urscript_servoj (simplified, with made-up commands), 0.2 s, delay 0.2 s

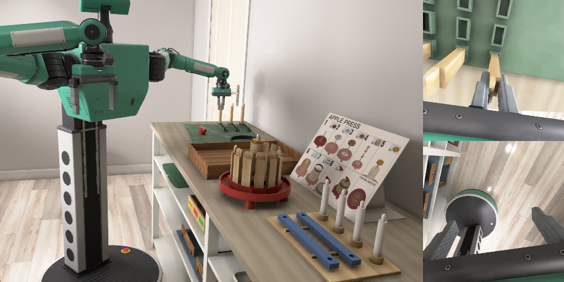R joints 119 66 -101 119 -72 98 -127, 463 -327 321, 0 0 -100, 0 -100 0, 110. L joints 85 132 -101 70 -81 77 -104, -29 895 120, 1 0 -100, -65 -76 -1, 13. Torso joints 689. Base. Camera 1413 -971 530, -61 75 -26, 77 64 5
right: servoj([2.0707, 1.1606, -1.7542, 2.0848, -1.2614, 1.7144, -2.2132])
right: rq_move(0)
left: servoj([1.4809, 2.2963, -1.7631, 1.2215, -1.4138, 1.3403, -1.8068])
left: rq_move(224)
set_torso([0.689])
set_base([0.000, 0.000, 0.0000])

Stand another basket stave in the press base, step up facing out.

left: servoj([1.4513, 2.3036, -1.7227, 1.2305, -1.4034, 1.3624, -1.8045])
left: rq_move(255)
set_base([0.000, 0.000, 0.0001])
